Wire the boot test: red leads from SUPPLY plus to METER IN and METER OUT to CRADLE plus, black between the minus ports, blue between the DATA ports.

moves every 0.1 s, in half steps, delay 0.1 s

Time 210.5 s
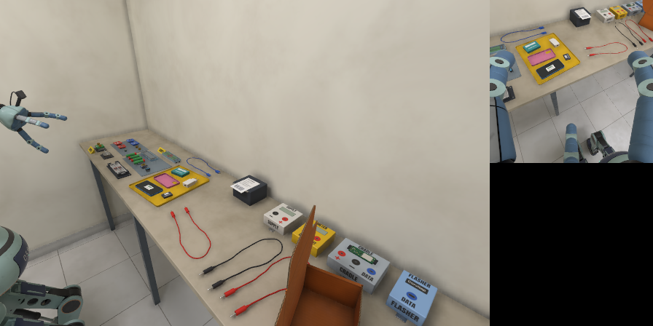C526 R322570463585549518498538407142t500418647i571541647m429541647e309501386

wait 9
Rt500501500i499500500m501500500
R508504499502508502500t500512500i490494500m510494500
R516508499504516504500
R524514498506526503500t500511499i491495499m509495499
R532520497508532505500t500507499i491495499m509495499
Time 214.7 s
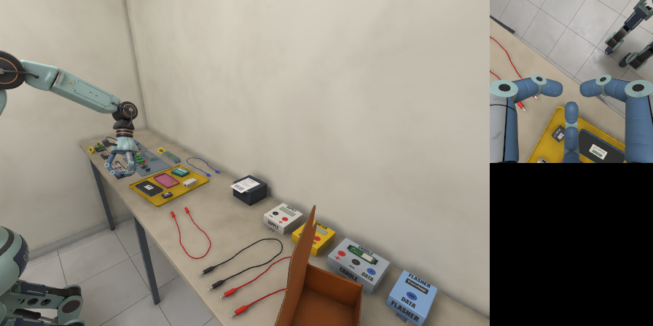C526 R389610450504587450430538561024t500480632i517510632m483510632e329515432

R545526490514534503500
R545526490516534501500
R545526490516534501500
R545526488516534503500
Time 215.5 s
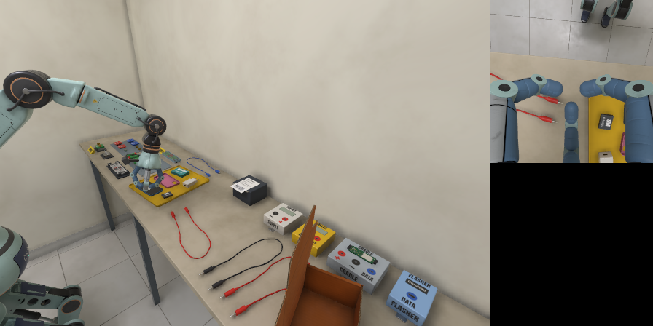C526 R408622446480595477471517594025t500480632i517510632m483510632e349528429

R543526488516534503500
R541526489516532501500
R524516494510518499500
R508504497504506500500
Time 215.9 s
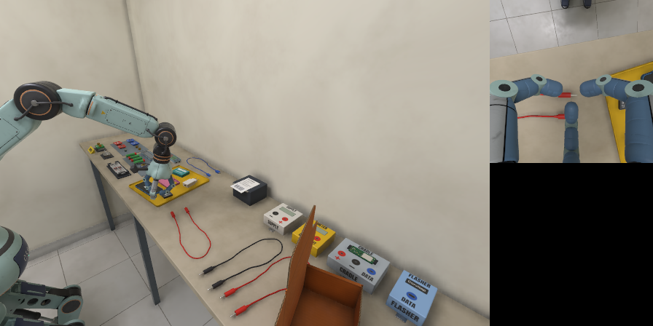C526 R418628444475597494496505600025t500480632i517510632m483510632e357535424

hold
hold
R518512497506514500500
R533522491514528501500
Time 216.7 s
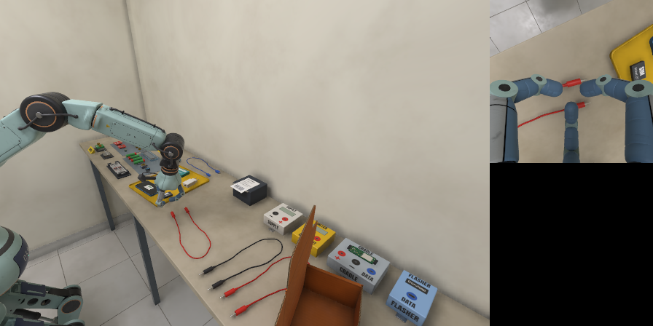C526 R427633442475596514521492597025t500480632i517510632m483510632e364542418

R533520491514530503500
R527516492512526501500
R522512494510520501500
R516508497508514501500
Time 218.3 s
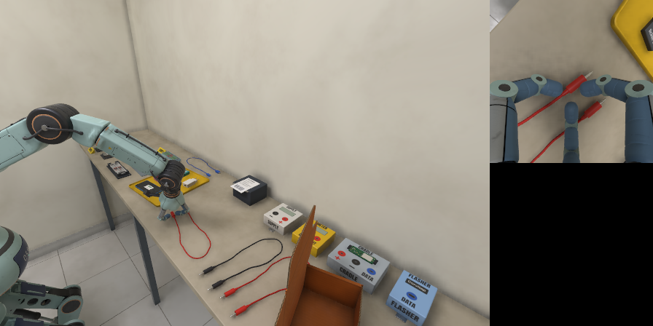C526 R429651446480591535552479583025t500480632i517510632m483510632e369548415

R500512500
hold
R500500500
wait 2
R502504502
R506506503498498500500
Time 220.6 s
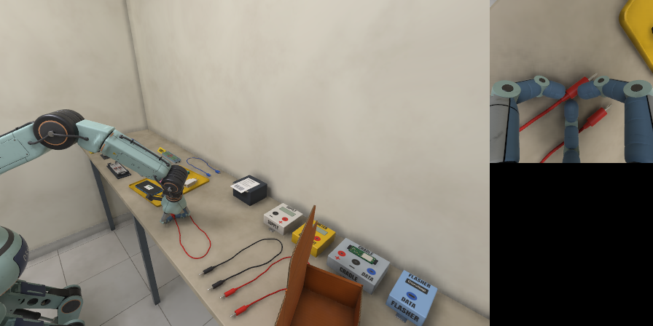C526 R430655447479591535550479584015t500484630i514508629m488507630e371553415

Ri497498501
R500506500m502499500
Rt500500501i500500504m500500501
Rt500502500i499500503m502499500
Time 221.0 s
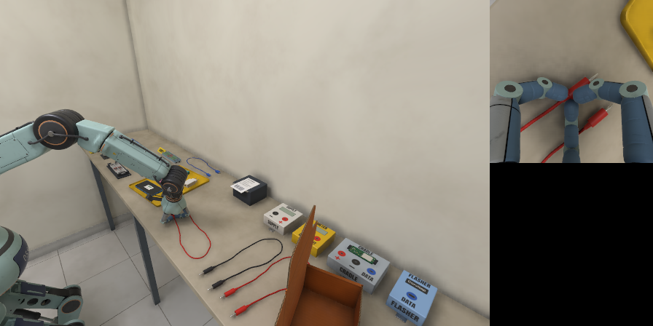C526 R430655447479591535551479584008t500486630i509505626m490506629e371553415

R500508500i499500503m503498499
Rt500503499
Ri499499503m503498499
Rt500503499m503498499
hold
Rt500503499i500500504m504497498
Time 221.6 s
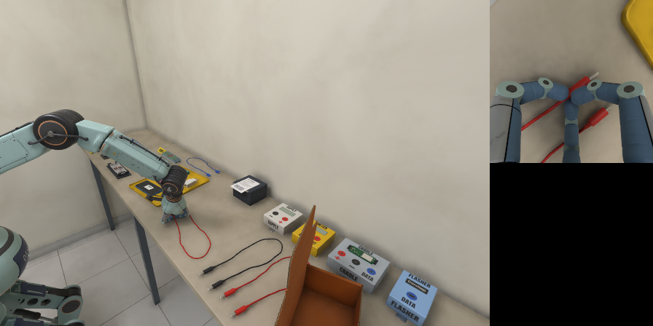C526 R430655447479591535551479584006t500487631i508504625m491506630e371553415

Rt500503499i501501505
Rt500504498i500501505m505497497
R498504502t500506496i497499502m508495494
R498502502t500506496i497499502
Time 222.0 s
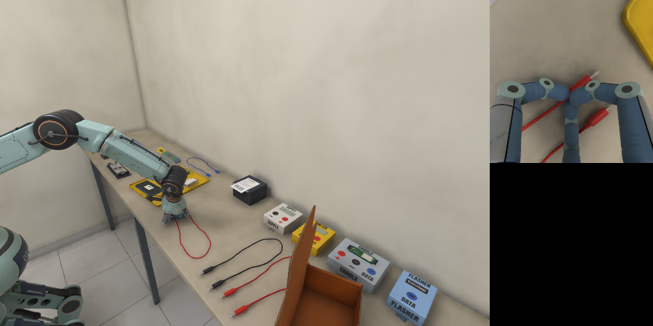C526 R430655447479591535551479584003t500488631i506503625m491505630e371553415

R498500502t500507496i496498502m509494493
R500498502i495498500
R500496500
R500494500t500507496m509495493
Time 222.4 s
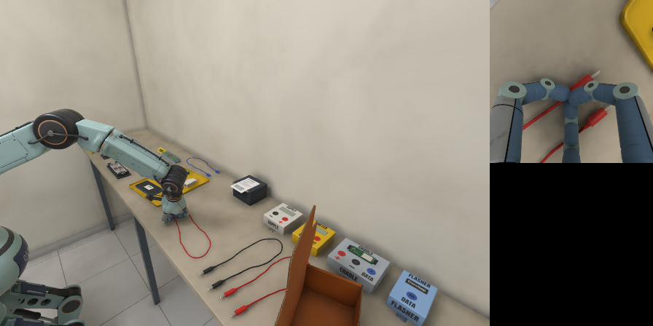C526 R430655447479591535551480584002t500490631i505503627m491505631e371553415

R500492500t500505498i498499501m507496496
R500492500
R500490500t500505497i497498499
R500488500m508495495
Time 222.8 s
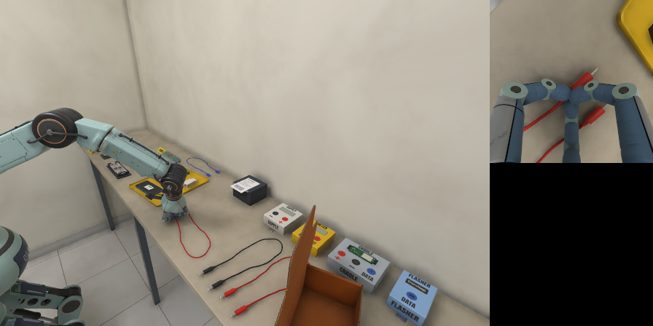C526 R430653447479591535551480584001t500490632i505503629m492505632e370552415

R500486500t500506496i496498498
R500484500
R502482500
R502478500
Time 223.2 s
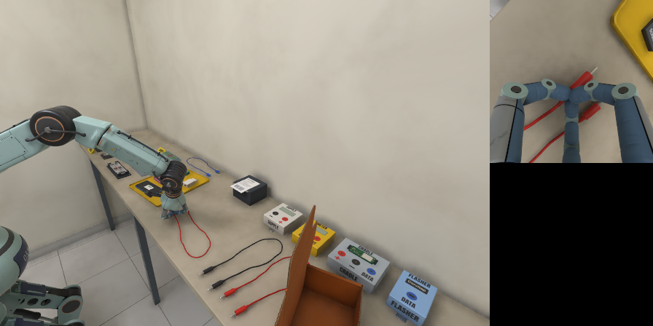C526 R429650447479591535551480584001t500490632i505503629m492505632e369550415

R500472500
R500468500
R500478500
R500492500
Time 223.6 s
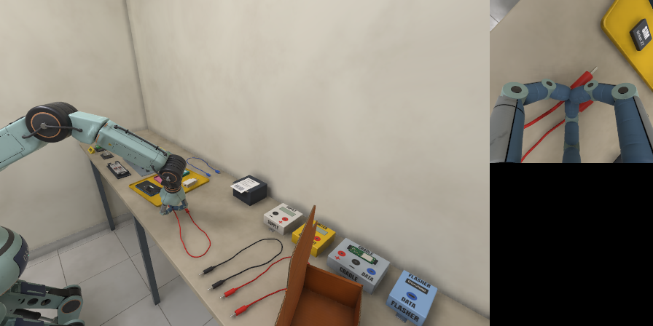C526 R430645447479591535551480584001t500490632i505503629m492505632e368547415

hold
hold
R502486502500494496500
R504468506499488488500
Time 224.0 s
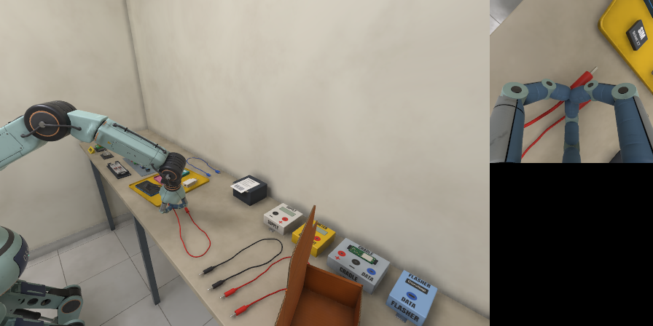C526 R430643447479591535550480584001t500490632i505503629m492505632e368546415

R509446509496482480500
R509432509496478476500
R509422511496476474500
R511416511496476472500
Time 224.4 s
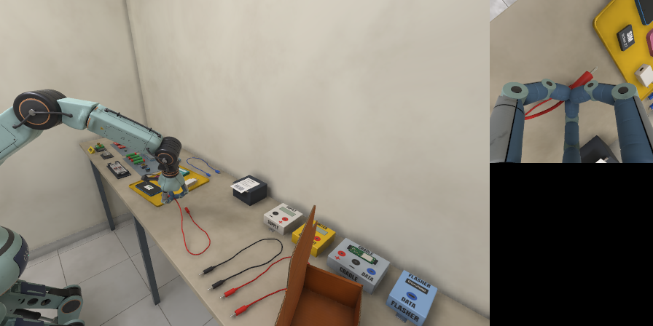C526 R432631448488595530534475591001t500490632i505503629m492505632e363539416

R511412511496478472500
R511408511496478472500
R511408511496476472500
R511410511494476472500
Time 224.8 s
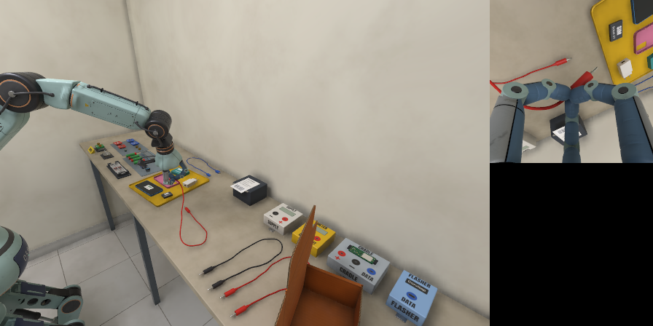C526 R434611451504596526512473596001t500490632i505503629m492505632e353527417

R511410509494478472500
R509408509494480472500
R507408509494480472500
R507408507494478472500
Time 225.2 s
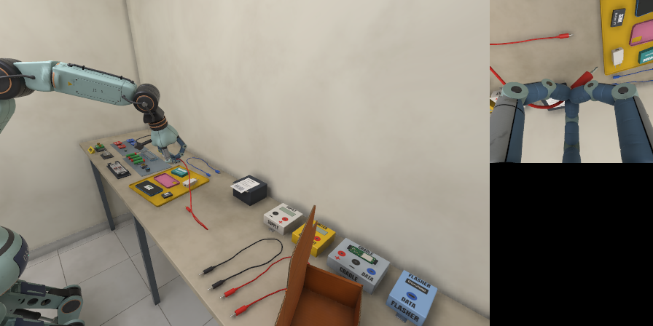C526 R437591453520595523491478597001t500490632i505503629m492505632e343519417

R508404505494478472500
R506408505494480472500
R507408507492480471500
R505408508492480471500
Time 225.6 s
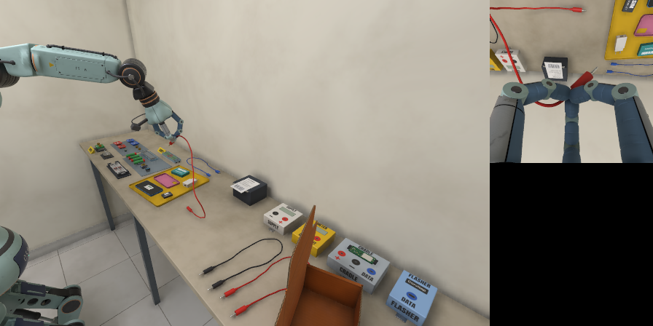C526 R439573454534591523473486595001t500490632i505503629m492505632e335512416

R505408508492480473500
R506408505492480473500
R506410505492480471500
R506410505492480471500
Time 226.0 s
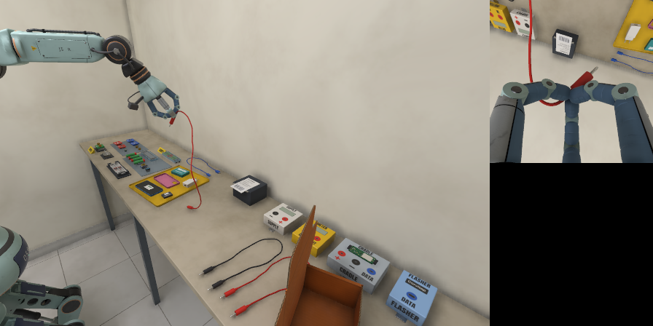C526 R440549456551583524455502589001t500490632i505503629m492505632e328508415

R506412505492482471500
R506414505490482471500
R504418504490480471500
R504420504490480471500
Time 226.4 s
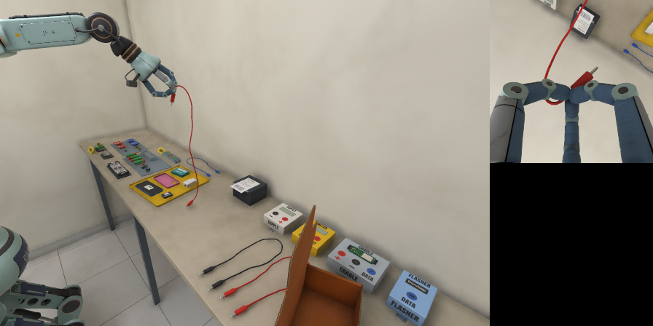C526 R442530457565572526445520581001t500490632i505503629m492505632e323506414

R504418504490482471500
R500416504490484473500
R482412501492488481500
R464408497495492488500t500507496i495497497m509494493
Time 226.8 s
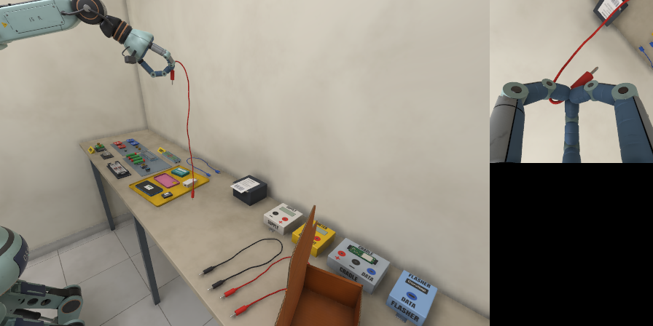C526 R442511457574560530441538571001t500490632i505503629m492505632e320504413

R457418495t500507495i494496496m510494492
R461432495500498498500t500508494i493496495m511493491
R470450496t500506496i495497498m508494494
R478466496500498500500
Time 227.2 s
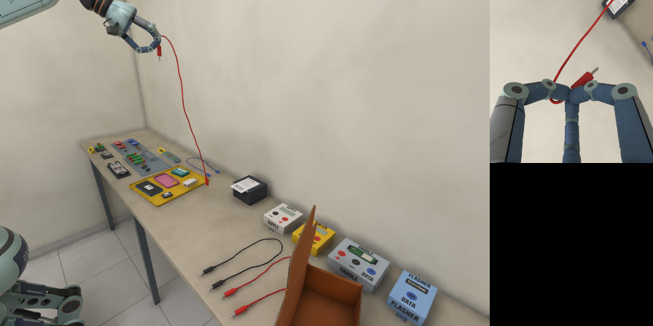C526 R433494457576558531440541569001t500491632i505503629m492506633e317503412

R488482497
Rt500507496i495497497m509494493
hold
hold
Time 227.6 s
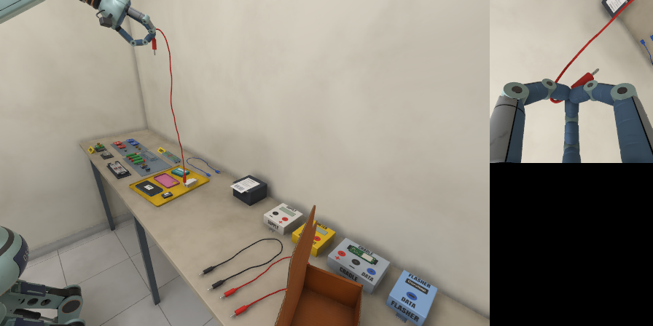C526 R431491456575558531440541569000t500491633i505503630m492505633e317503412

hold
B501499500
B504495501
B508490503
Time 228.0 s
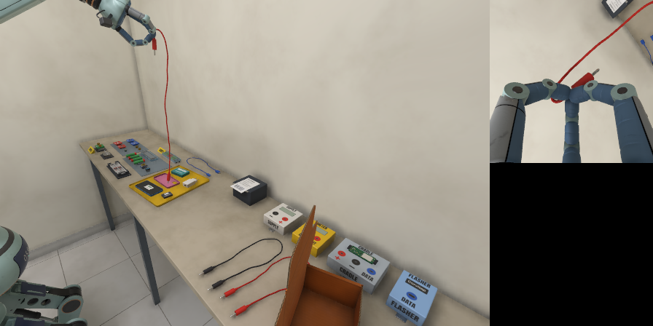C526 R431491456575558531440541569000t500491633i505503630m492506633e317503412

B511486505
B515481506
B518478506
R502500500 B520474507
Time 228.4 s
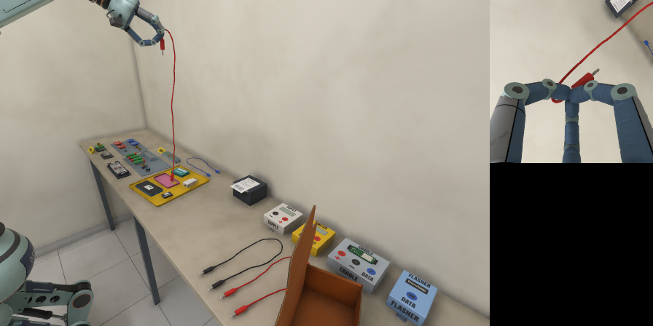C526 R439491456575558533439541568000t500491633i505503630m492506633e324503410

B522471508
B525469509
B528466510
B528465511
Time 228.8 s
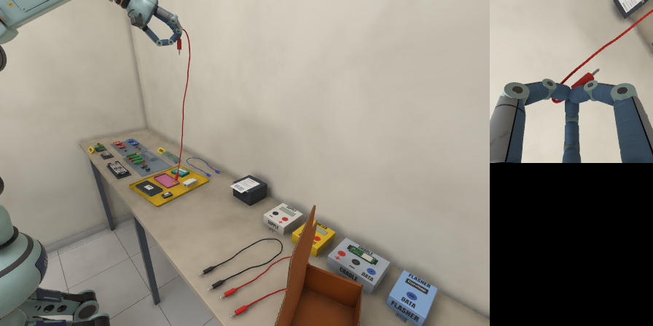C526 R451491454574558534438541566000t500491633i505503630m492506633e339503406

B529463511
R500500498502500500500 B530463511
B530463511
B529463511
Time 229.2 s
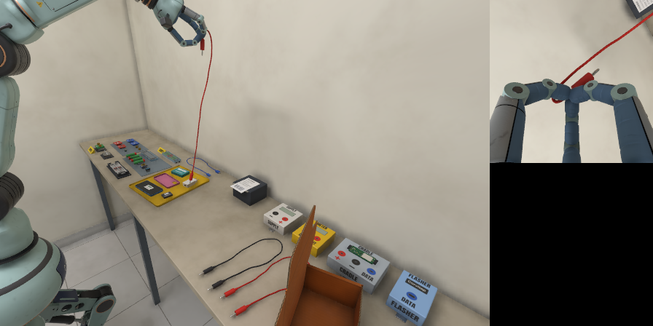C526 R471491454573557537435541564000t500491633i505503630m492506633e358503402

B528465510
B526467510
B524470509
B523472508
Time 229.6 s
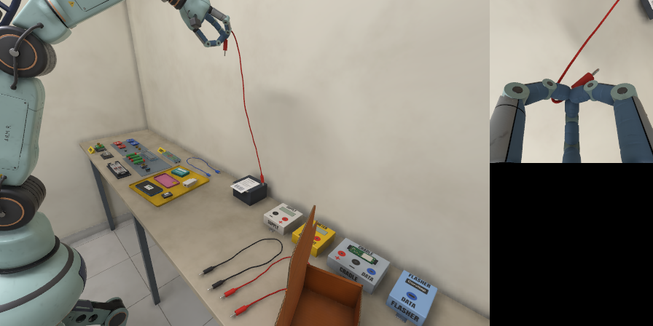C526 R488491454572557540433541562000t500491633i505503630m492506633e377503398

B520475507
B517478507
B514482505
B511487504
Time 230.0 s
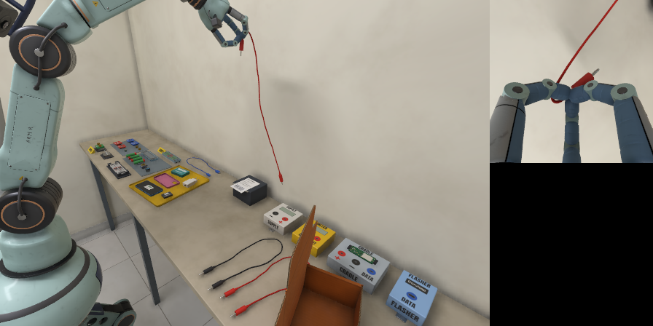C526 R500491454571557541432540561000t500491633i505503630m492506633e391503396

B507491503
B503496501
hold
hold
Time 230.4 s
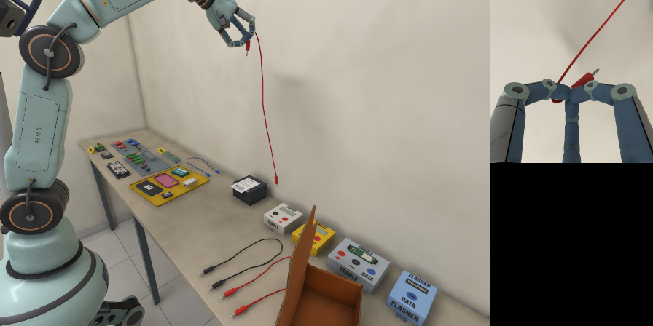C526 R504491454570557542431540560000t500491633i505503630m492506633e396503395

hold
hold
hold
hold
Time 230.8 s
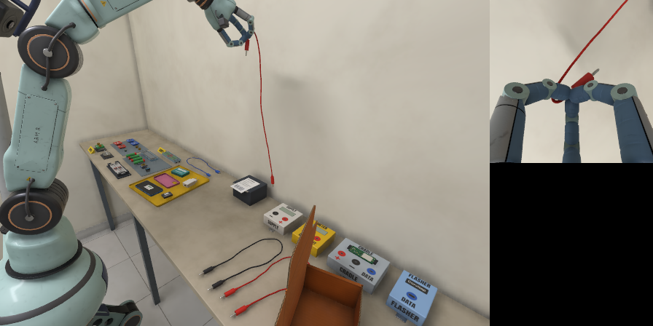C526 R503491455571557542431541560000t500491633i505503630m492506633e396503395

hold
hold
hold
hold
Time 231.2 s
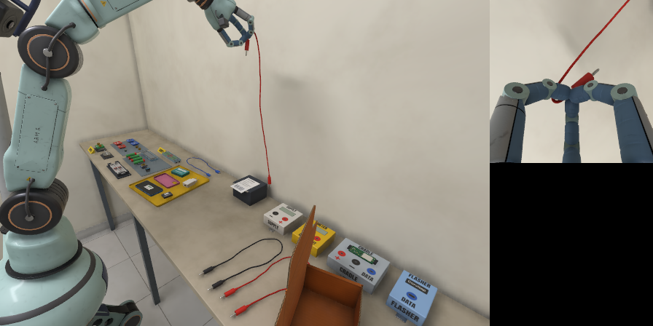C526 R503491455571557542431541560000t500491633i505503630m492506633e396503395

hold
hold
hold
hold
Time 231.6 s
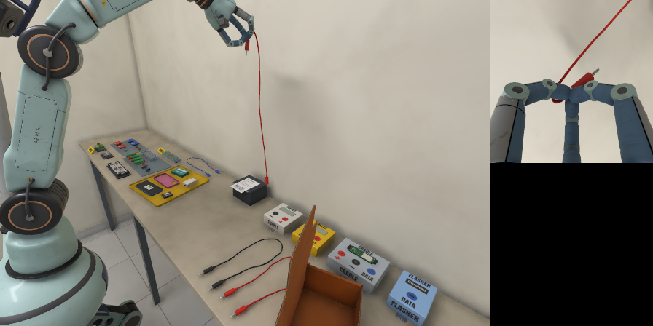C526 R503491455571557542431541560000t500491633i505503630m492506633e396503395

hold
hold
hold
hold
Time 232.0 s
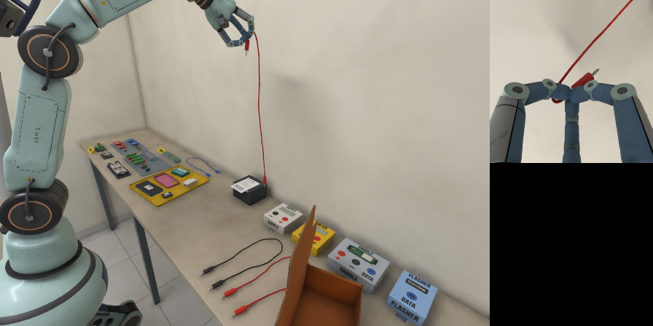C526 R503491455571557542431541560000t500491633i505503630m492506633e396503395

hold
hold
hold
hold
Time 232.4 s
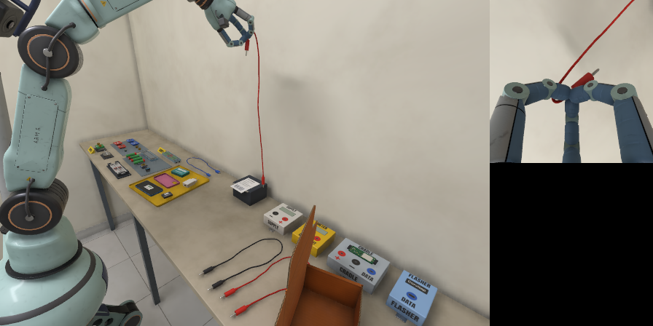C526 R503491455571557542431541560000t500491633i505503630m492506633e396503395

hold
hold
hold
hold
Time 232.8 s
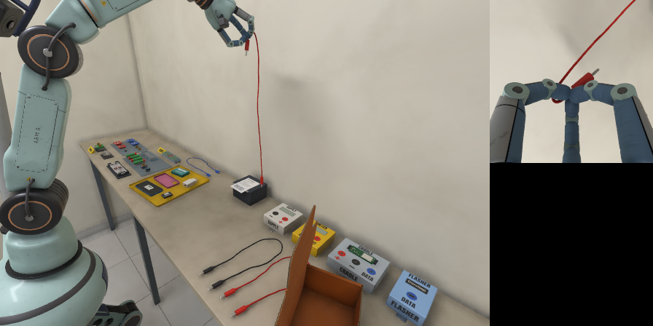C526 R503491455571557542431541560000t500491633i505503630m492506633e396503395

hold
hold
hold
hold
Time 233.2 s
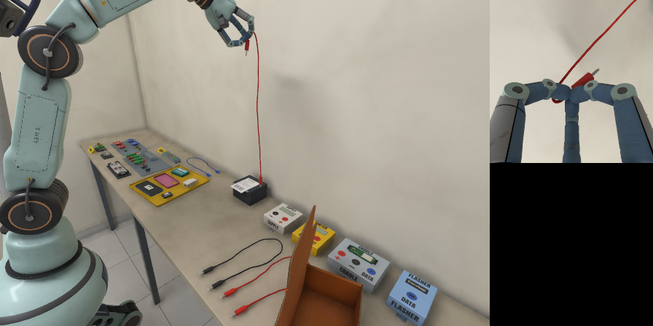C526 R503491455571557542431541560000t500491633i505503630m492506633e396503395

R485500489500508500500
R468502475498516500500
R447514460498526502500t500508495i494496496m510493492
R436534451498534504500
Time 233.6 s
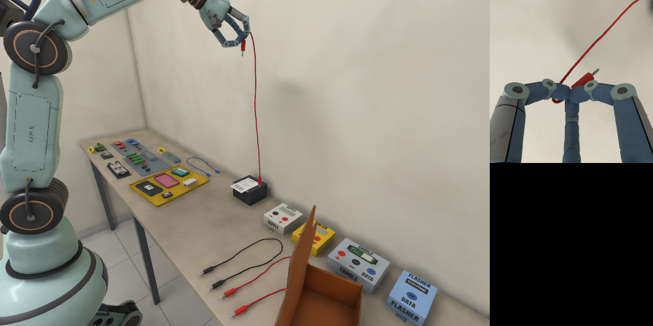C526 R499492451574558535437541566000t500491633i505503630m492506633e391501393

R434550449496536502500t500508494i493496495m511493491
R436562449496534502500t500509493i492495494m512492490
R438566449496532502500t500510493i491494493m513491489
R437570447498532502500
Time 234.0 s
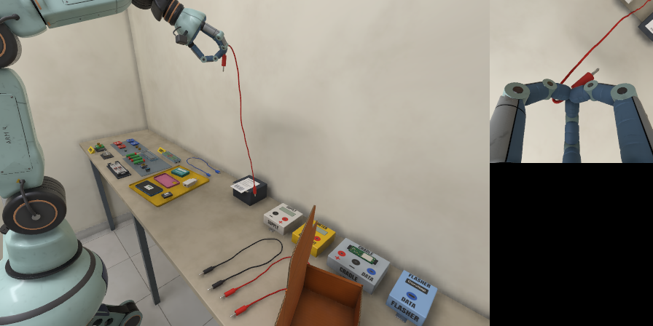C526 R485504439580559515455541579000t500491633i505503630m492506633e373497383

R442574449500532500500
R454576454500532498500
R494582472498526498500
R536588493496520500500
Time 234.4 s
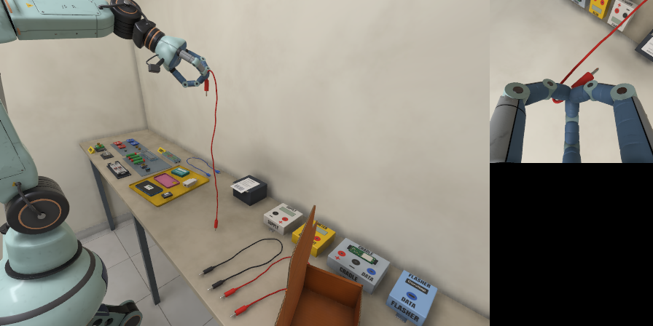C526 R474520428582557497475541588000t500491633i505503631m492506634e363498371

R560590503494516502500t500509494i493495495m511492491
R567590505494514502500t500508495i494496496m510493492
R565586505496510502500i494496495
R565586505498510500500t500509493i492495494m512492490
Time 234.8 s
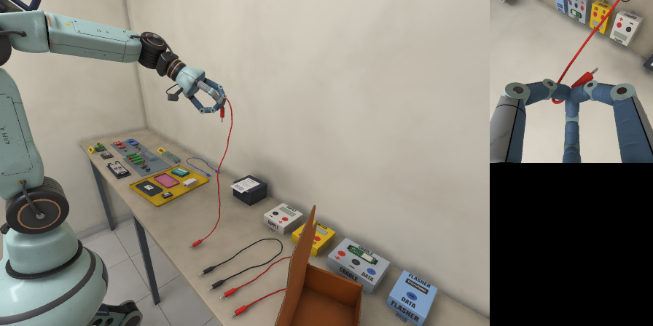C526 R487539428580558485485544588000t500491634i505503631m492506634e371497379

R565584505498508500500t500510493i491495493m513491489
R565584507498506500500i491494493
R565586505498506500500
R563584505498506500500
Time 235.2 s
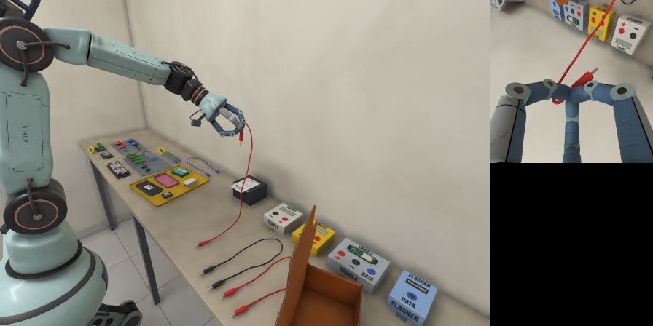C526 R501558429579558480489545588000t500491634i505503631m492506634e384499391

R565586505500506498500t500510492
R565588507500504498500
R567586505500504498500
R565586505
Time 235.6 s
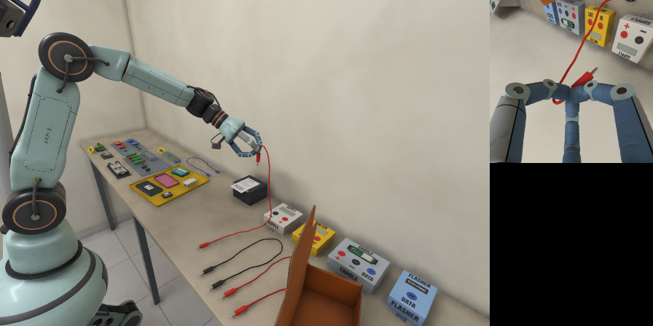C526 R516577430578558476493546588000t500491634i505503631m492506634e399505401

R563584505500502496500
R563584505500502496500
R563586505502502496500
R560588503502502496500
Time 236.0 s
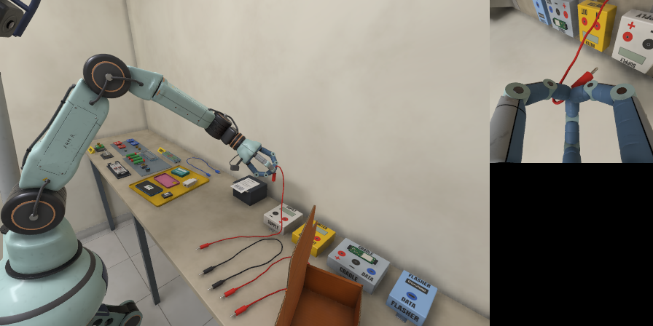C526 R530596432578556474496546589000t500491634i505503631m492506634e415516409

R552592504502502496500
R543594505502502496500
R530588504
R520576502500502498500
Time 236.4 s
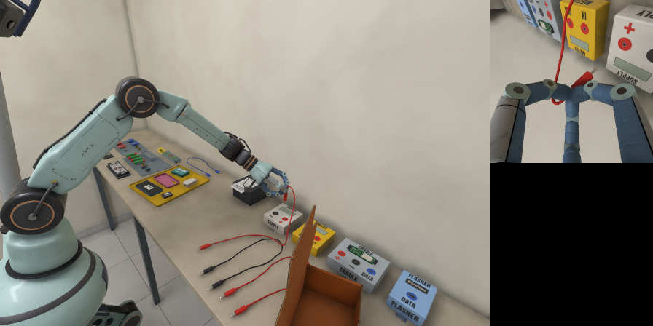C526 R541616432579555473499545589000t500491634i505503631m492506634e429530415

R510558501500502498500t500509493i492495494m512492490
R504542502t500508495i494496496m510493492
R502520500502500498500
R500506500i494496495
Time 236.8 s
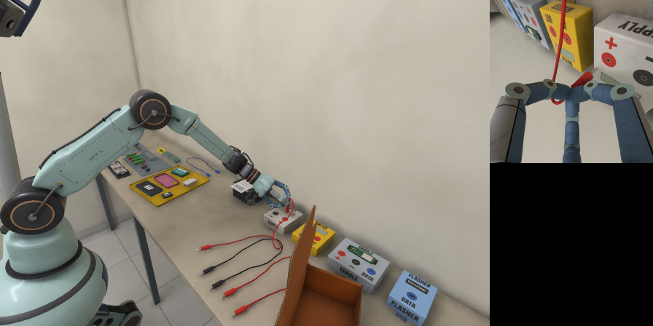C526 R543628433579554472500545589000t500491634i505503631m492506634e435539418

Rt500508494
hold
hold
R498504498502500504500
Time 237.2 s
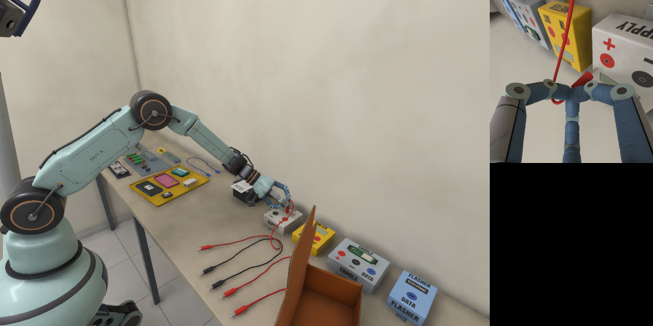C526 R543628433580554473500545589000t500492634i505503631m492506634e435539419

R496508498504500506500
R496508498506500505500
R496506498506500505500
R498504498
